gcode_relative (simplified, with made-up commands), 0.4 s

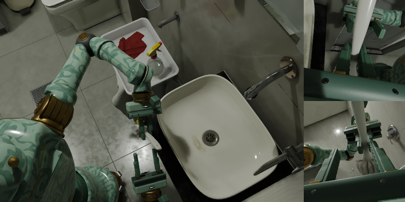R 409 224 237, -36 75 55, 79 56 -24, 55. L 393 287 245, 31 -75 -58, -81 -53 25, 14. Camera 581 25 1206, -20 37 -91, 94 32 -8

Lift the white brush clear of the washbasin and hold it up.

T1 G91 G1 X1.4 Y2.2 Z-0.4 A0.5 B1.8 C-0.5 S54.8
T2 G91 G1 X-11.7 Y-3.5 Z3.9 A0.1 B1.0 C1.3 S0.0
